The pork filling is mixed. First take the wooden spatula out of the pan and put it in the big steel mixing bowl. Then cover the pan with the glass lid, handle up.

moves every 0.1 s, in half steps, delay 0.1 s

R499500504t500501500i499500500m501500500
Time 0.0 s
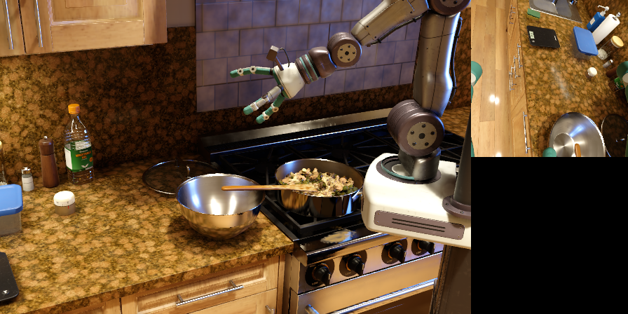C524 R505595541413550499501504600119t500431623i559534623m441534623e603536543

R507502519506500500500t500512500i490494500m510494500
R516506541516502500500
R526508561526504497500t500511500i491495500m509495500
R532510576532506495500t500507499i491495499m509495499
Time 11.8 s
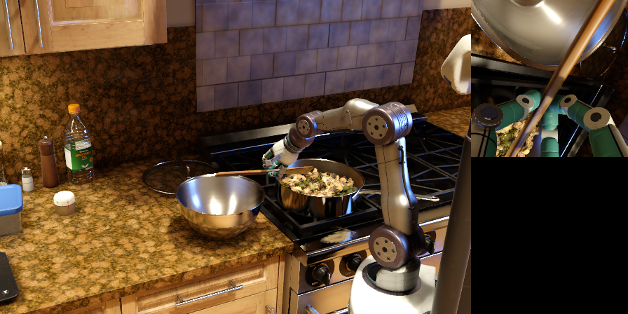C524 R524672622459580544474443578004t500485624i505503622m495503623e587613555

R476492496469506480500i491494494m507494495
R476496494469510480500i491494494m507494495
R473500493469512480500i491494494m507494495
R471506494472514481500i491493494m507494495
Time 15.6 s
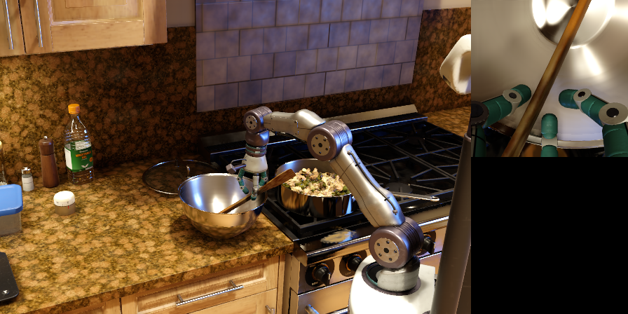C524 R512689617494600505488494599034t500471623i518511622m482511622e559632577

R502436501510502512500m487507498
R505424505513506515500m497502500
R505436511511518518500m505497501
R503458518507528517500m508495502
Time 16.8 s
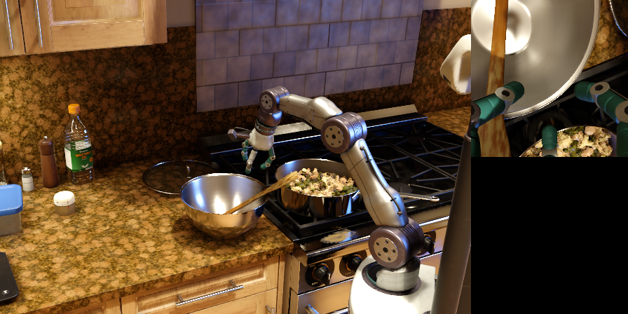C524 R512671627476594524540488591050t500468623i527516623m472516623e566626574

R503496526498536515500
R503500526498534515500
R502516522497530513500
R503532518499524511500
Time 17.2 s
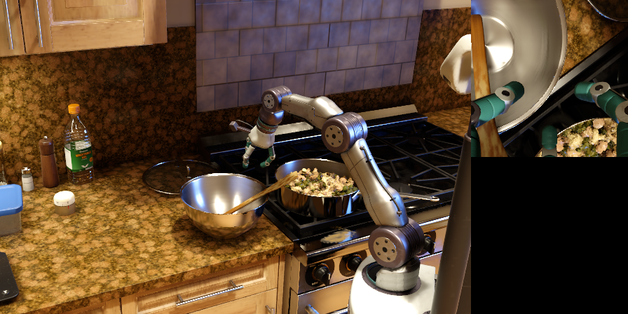C524 R512671633473592528563495577050t500468623i527516623m472516623e567626576

R503544512500514506500
R504544505501506504500
R502530501
R502510499500500500500
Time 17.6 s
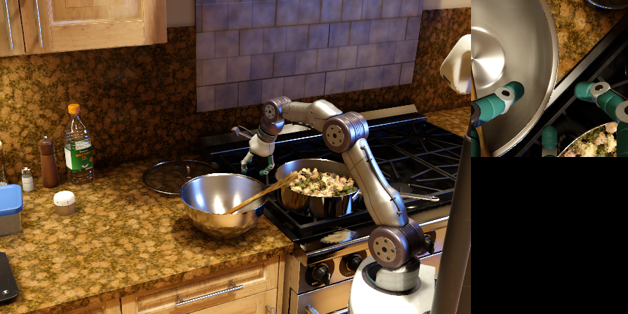C524 R512679635471591531572499570050t500468623i527516623m472516623e568626576

hold
hold
R506516500
R511532501
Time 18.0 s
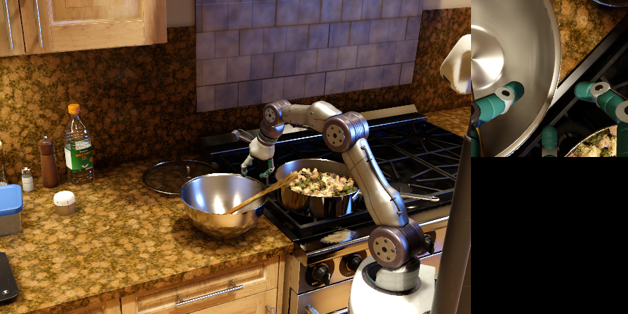C524 R512680635471591531572499569050t500468623i527516623m472516623e568626576

R513544501
R510544497
R503538495
R498528492
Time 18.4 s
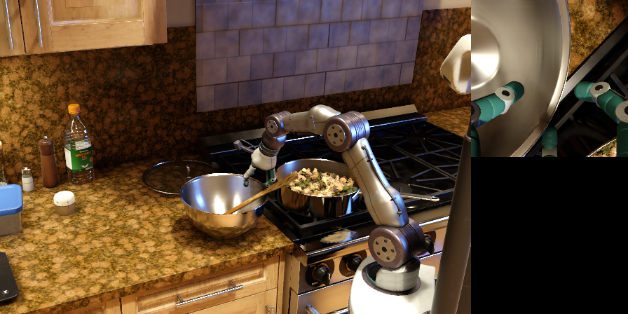C524 R514689635472591531572499569050t500468623i527516623m472516623e568626576

R496516495
hold
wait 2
Rt500505500i496498500m504498500
hold
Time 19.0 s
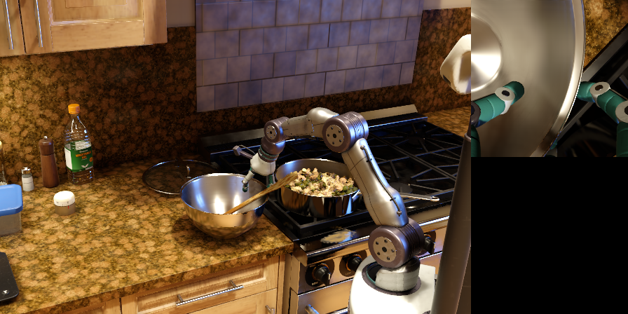C524 R514692634471591531572499570050t500468623i527516623m472516623e568626576

Rt500505500i496498500m504498500
Rt500505500i496498500m504498500
Rt500505500i496498500m504498500
Rt500505500i496498500m504498500
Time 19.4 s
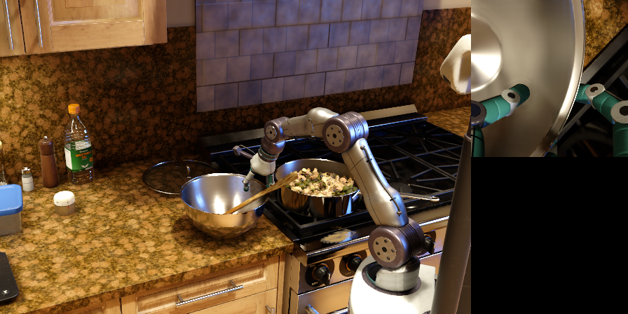C524 R513692634471591531572499570040t500474623i523513623m476514623e568626576

Rt500505500i496498500m504498500
Rt500505500i496498500m504498500
Rt500505500i496498500m500500501
Rt500505500i496498500m499500500
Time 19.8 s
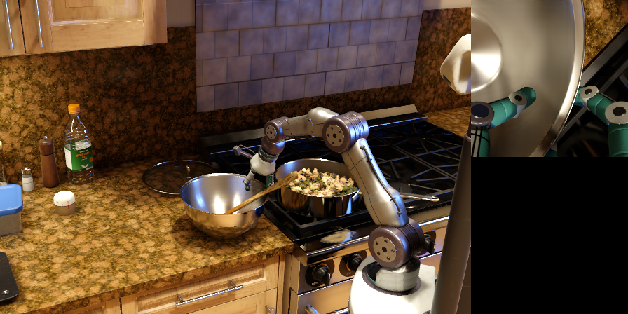C524 R514692634471591531572499570030t500480623i519511623m480512623e568626576

Rt500505500i496498500
Rt500505500i496498500
Rt500505500i496498500
Rt500505500i496498500
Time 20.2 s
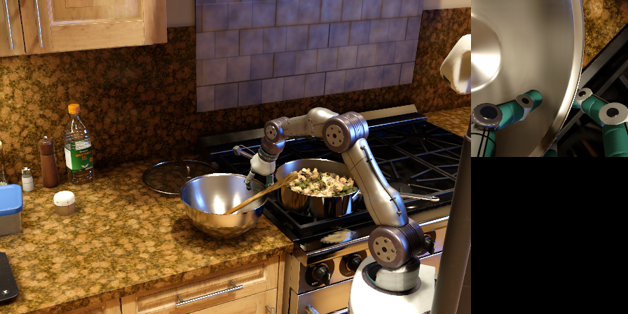C524 R513692634471591531572499570023t500486623i515509623m479512623e568626576

Rt500505500i496498500
Rt500505500i496498500
Rt500500499i496498500
Rt500499499
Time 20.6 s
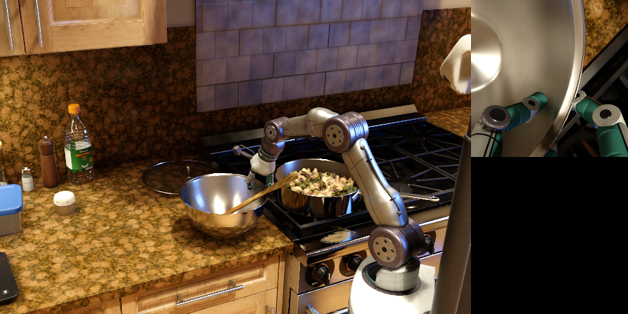C524 R513692634471591531572499570017t500491624i511506623m479512623e568626576

Rt500505497i496498497m505497498
Rt500510496i492496495m510495496
Rt500512495i490494494m512493495
Ri492495495m510494496
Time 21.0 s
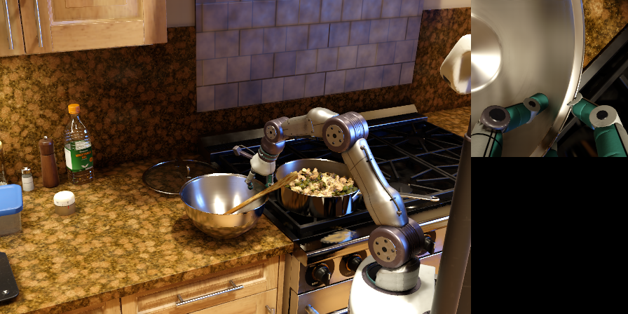C524 R513692634471591531572499569012t500492623i508505622m481511622e568626576

hold
Rm505497499
R496500495m504497499
R486500485499500502500i494495497m504496499
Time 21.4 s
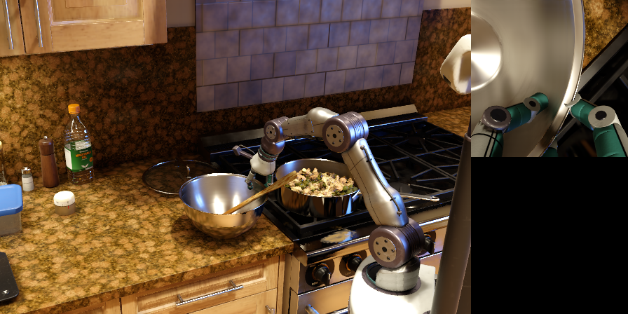C524 R513692634472591531572499570010t500491623i507504621m484509621e568626576

R475500476i495495496m504496498
R464500469497500503500i495495496m504496498
R458500460497500505500i495494496m504496498
R452500455495500505500i496495497m504495498
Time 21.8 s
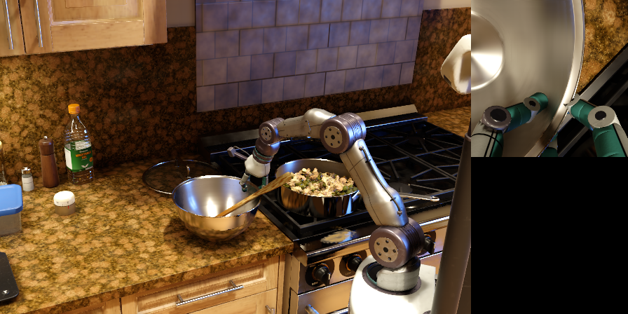C524 R508692629470591528572502570009t500491624i506504621m484509621e566626575

R447500451495500505500i497494498m503495499
R442500448495500505500i497494498m503495499
R439500445495500505500i497494497m503495499
R441500444493500506500t500512494i497493497m503495499
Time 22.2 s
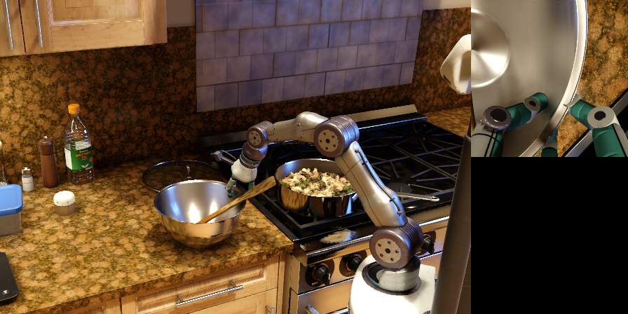C524 R497692619467591525571507570009t500491624i506504621m484509621e561627572

R441500444493500506500i498493497m502494499
R441500444493500506500i498493498m502494499
R442500448493500504500i498493498m502494499
R447500451495500504500i498493498m502494499
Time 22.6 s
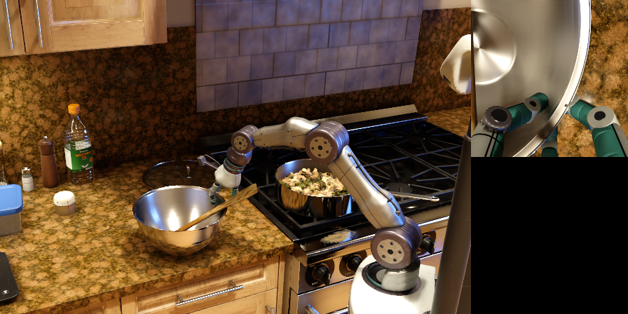C524 R485692608464591521571512569009t500492624i506503621m484509621e555630568

R452502455495500504500t500512493i499493497m501494499
R460500459495500504500i499493497m501494499
R466500466497502503500i499493497m501494499
R470500473497502503500t500510494i493496495m507496497
